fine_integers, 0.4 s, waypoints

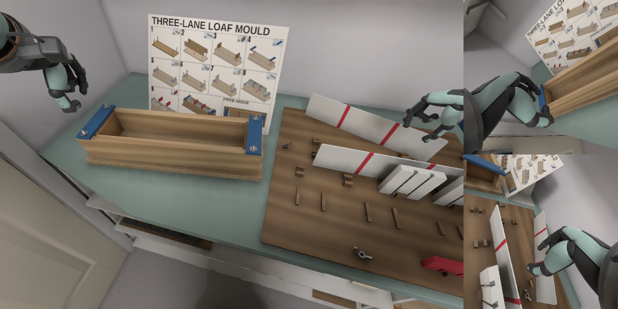R 491 -399 162, -1 1 -100, 94 35 0, 21, tips 13 17 105, 13 63 105, 5 37 62. L 467 260 253, 1 0 -100, -99 -17 -1, 16, tips 14 -19 90, 14 -59 91, 6 -36 62. Base. Head 0 40. Camera 162 -1 468, 65 0 -76, 0 -100 0
49117,-39884,16213,-17835,-25721,-48,2062,1296,1669,10455,1297,6315,10546,529,3667,6201,46706,25985,25268,-23971,20194,-70,1552,1383,-1946,9031,1427,-5876,9142,555,-3640,6225,0,0,0,0,6991

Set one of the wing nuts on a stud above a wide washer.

50931,-49079,10103,-12824,-28699,-29,1078,1284,2293,10457,1288,5590,10543,531,3668,6212,46768,25949,25249,-23974,20190,-57,1590,1380,-1944,9032,1423,-5886,9144,556,-3641,6236,-4,7,2,-15,6986
